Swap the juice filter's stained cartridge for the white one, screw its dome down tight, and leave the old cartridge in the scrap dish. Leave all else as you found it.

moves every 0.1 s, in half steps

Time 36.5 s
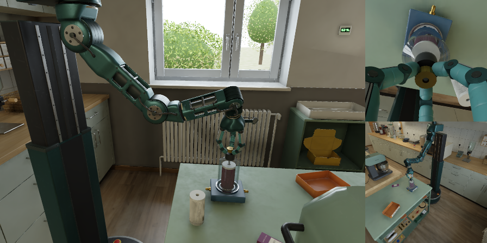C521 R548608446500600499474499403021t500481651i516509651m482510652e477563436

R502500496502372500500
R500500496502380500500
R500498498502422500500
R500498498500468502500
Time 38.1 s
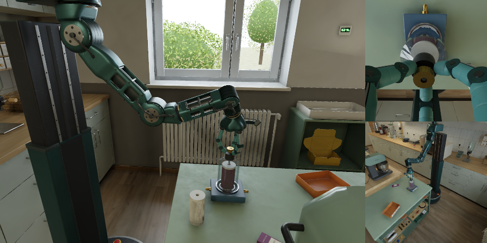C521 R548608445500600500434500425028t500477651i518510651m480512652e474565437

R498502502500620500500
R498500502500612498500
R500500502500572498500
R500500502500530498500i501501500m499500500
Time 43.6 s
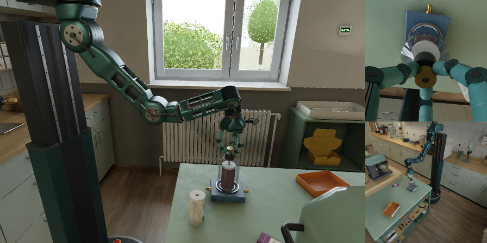C521 R548608446500600499453499412022t500481651i517510652m483510652e477563436

R502500498502372500500
R502500498502380502500
R500498500502422502500
hold
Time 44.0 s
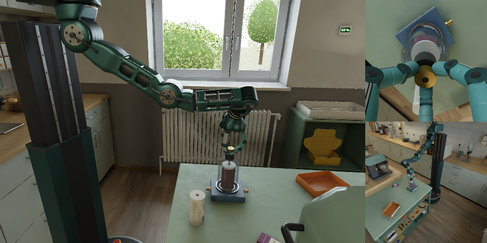C521 R548608446500600500539500408021t500480651i516509651m484509651e489548436

R500498498500494500500t500516492i480488488m520488488
Rt500512495i485491492m515491492
Rt500514493i482489489m518489489
Rt500512495i485491492m515491492
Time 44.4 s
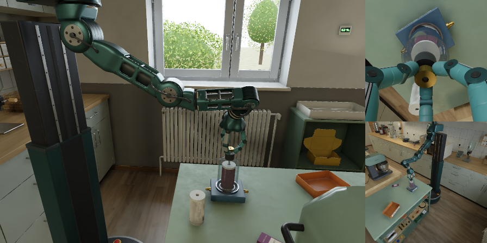C521 R548608446500600500541500409021t500480651i516509651m484509651e490547436

R500498498500502500500t500504498i495497497m505497497
R500498498500504500500t500499500i501500500m499500500
R500498498500508500500t500499500
R500500500500520500500t500499500i501501500m499501500
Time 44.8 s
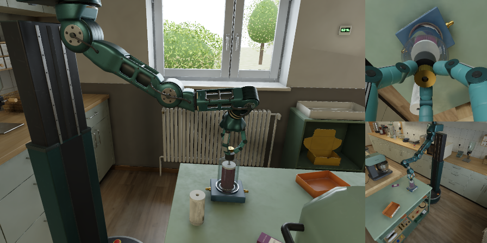C521 R548608445500600500539500408025t500478652i517510652m482510652e489548435

R500500500500556500500t500499500
R500500500500596500500t500499499
R498500500500616500500t500500499
R496500502500620500500
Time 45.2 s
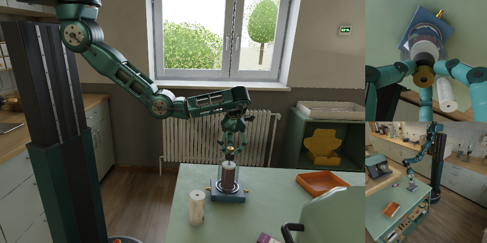C521 R548608445500600500482500402027t500476651i518510652m481511652e480559435

R498500502500620500500
R498502502500622500500
R500502502500622500500
R500500502500612498500t500501500m500500499
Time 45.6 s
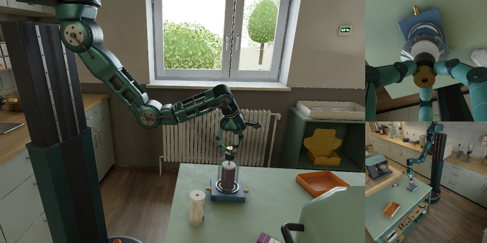C521 R548608445499600500413499450027t500477651i518510652m481511652e470569440

R502500502500572498500
R500500502500530498500t500501500
hold
hold
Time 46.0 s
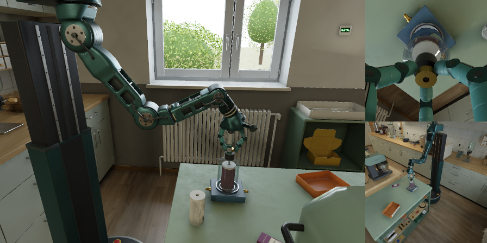C521 R548608446501600500402501481027t500478651i518511652m481511651e467571442

Rt500499502i499499501m500500502
R500500500t500502502i498499501m497501502
Rt500503501m498501501
Rt500501499i497498499m503498499
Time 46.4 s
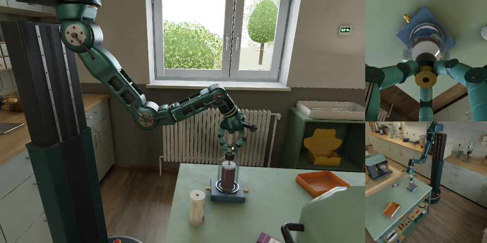C521 R548608446501600500402501480027t500479653i518510653m479512653e468571442

Rt500507496i489494494m512493495
Rt500510494i485491491m516491492
R500500500500492500500t500509496i487492493m512493494
R500500500500450502500t500510496i485491492m514492493
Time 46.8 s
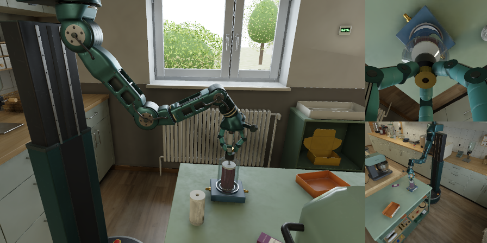C521 R548608445500600500403500475022t500480651i516509652m482510651e468571442

R500500500500404502500t500512495i482490490m517490491
R500500500500378500500m516491491
R500500498500374500500t500514493i480488488m518489489
R500500498502374500500t500516492i478487486m521488487
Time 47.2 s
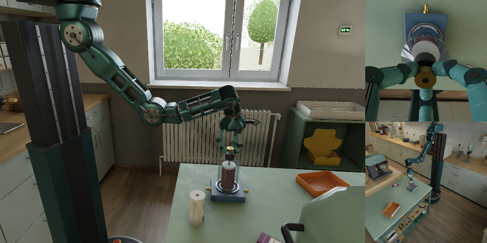C521 R548608446500600499454499411021t500481651i515509652m483510651e474565437

R500500498502374500500t500518491i476486484m523487486
R500500498502374500500
R500498498500382500500
R498498498500424502500
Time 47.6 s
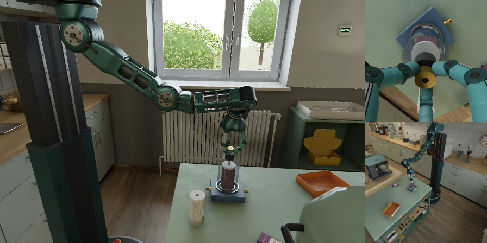C521 R548608446501600500536500407021t500481651i515509652m483510651e487551435

R498498498500470502500
Rt500515492i479487486m520488488
Rt500513494i482489489m517490490
Rt500509496i488492493m512493494
R498498498500502500500t500503499i495497498m504498498
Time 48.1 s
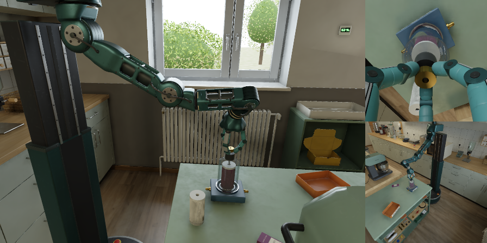C521 R548608446500600501541501409021t500481651i516509652m483510651e490547436

R500498498500504500500t500499500i499500500m499500500
R500500498500510500500t500499500i501500500
R498500498498520500500t500499500i501501500m499501500
R500500498498556500500t500499499i501501499
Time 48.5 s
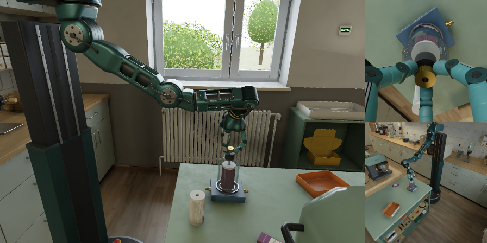C521 R548608446500600500534500406026t500478652i518510652m481511652e488549435

R500500498500596500500
R498500500500616500500
R498500500500620500500
R498500502500620498500
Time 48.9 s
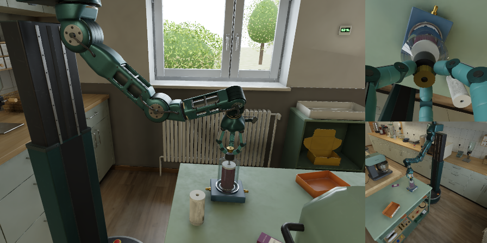C521 R548608445500600500461499408027t500477651i518510651m481511652e477562436

R498500502500622498500
R498500502500622500500
R500500502500614500500
R502500502500572498500
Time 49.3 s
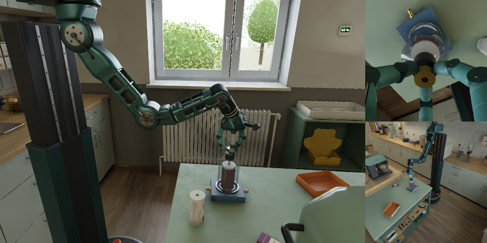C521 R548608445500600500409500459027t500477651i518510651m481511652e468570441

R502500502500528498500t500501500
R500502500
hold
hold
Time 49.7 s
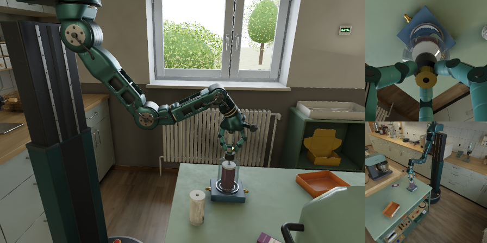C521 R548608445501600500402501480027t500478651i519511651m480511652e468571442

hold
Rt500501502i498499501m498501501
hold
Rt500502501
Rt500502499i496498498m505497498
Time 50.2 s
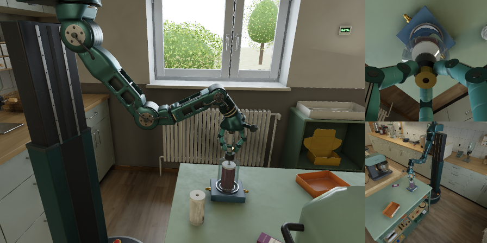C521 R548608445501600500402501480026t500479652i517510652m479512652e468571442

Rt500507496i490494494m512493495
Rt500508496i489493494m513493494
R500498500498474500500t500509496i487492493m513492494
R498498500498426502500t500511495i485491491m515491492
R500498500500390502500t500512494i484490490m516491491
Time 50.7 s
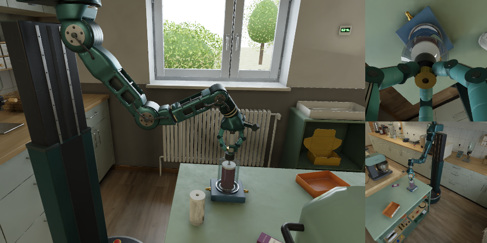C521 R548608445500600499409499458022t500480651i516509651m482510651e469570441

R500498500502376500500t500513494i483490490m517490491
R498498500502374500500t500515492i481488488m520489488
R498498498502374500500t500517491i478487486m522487486
R498498498502374502500t500518491m523487486
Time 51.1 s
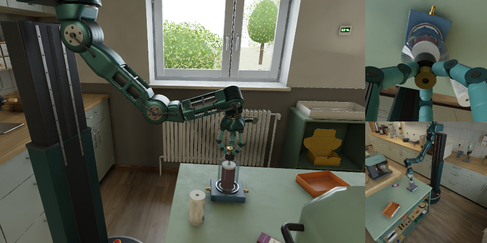C521 R548608446501600499475499403022t500481651i515509651m482510651e479561436

R500498498500374502500i478486485
R498498498502400502500
R496496498502448500500
R498496498500484500500t500516492i481488488m520488488
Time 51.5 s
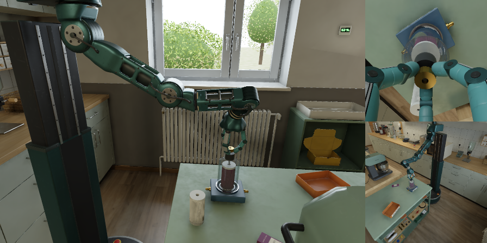C521 R548608446500600501541501409021t500481651i515509651m482510651e489547435

R498498498t500517491i479487487m521487487
Rt500518491i478486486m523486486
Ri478486486m523486486
R498498498500502500500t500509496i488493494m512493494
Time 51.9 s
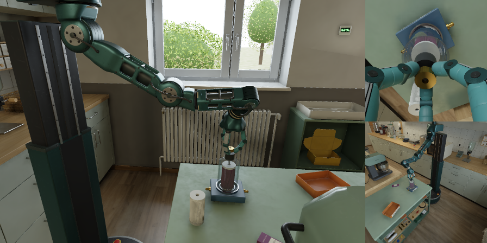C521 R548608446500600501542500409021t500481651i515509651m482510651e490547436

R498498498500504500500t500499500i499500500m500500501
R498498498500508500500i501500500m499500500
R498498498500512500500t500499500i501501500m499501500
R500500498500536500500t500499499m499501499
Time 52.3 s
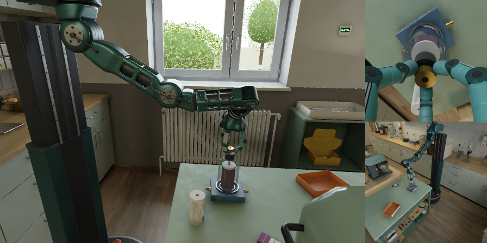C521 R548608446500600501537500407026t500478652i518510652m481511652e489548435

R500500498498576500500i500500499
R498500498500608500500
R498500500500620500500m501500500
R498500502500622500500t500501500
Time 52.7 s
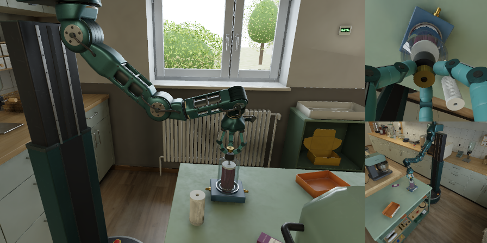C521 R548608445500600500471500404027t500477651i517510651m480511651e478561436

R498500502500622500500
R498500502500620498500
R500500502500620498500
R500500502500594498500t500501500
